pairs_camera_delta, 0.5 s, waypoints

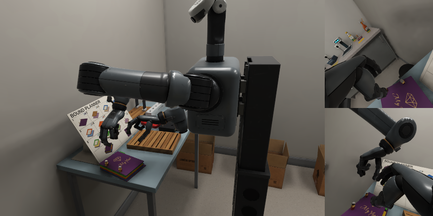R -128 126 992, -56 83 -4, -83 -55 13, 45, tips 17 16 123, 26 78 125, 6 78 125, -13 40 66. L -229 142 961, 5 93 36, 46 -34 82, 44, tips 17 -17 123, 26 -77 124, 6 -78 124, -13 -40 67. Base. Camera 639, -5 -93 -35

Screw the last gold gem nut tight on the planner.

R: position x=+1 y=+1 z=+1 rotation rx=-0.1 ry=-0.1 rz=-0.1 grip=+1 thumb thumb_x=+0 thumb_y=+0 thumb_z=+0 index index_x=+0 index_y=+0 index_z=+0 middle middle_x=+0 middle_y=+0 middle_z=+0 ring ring_x=+0 ring_y=+0 ring_z=+0 | L: position x=+2 y=-1 z=+0 grip=+1 thumb thumb_x=+0 thumb_y=+0 thumb_z=+0 index index_x=+0 index_y=-1 index_z=+0 middle middle_x=+0 middle_y=+0 middle_z=+0 ring ring_x=+0 ring_y=+0 ring_z=+0 | base forward=+0 left=+0 turn_left=+0.0
